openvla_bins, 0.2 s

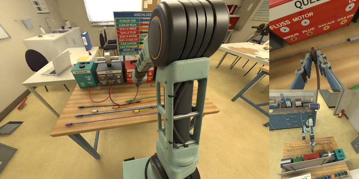R 26 -49 772, -4 25 97, 100 -6 6, 17. Base. Head -9 41. Camera 546, 0 -75 -66

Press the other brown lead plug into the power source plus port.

125 124 144 128 120 122 0 128 128 128 128 128
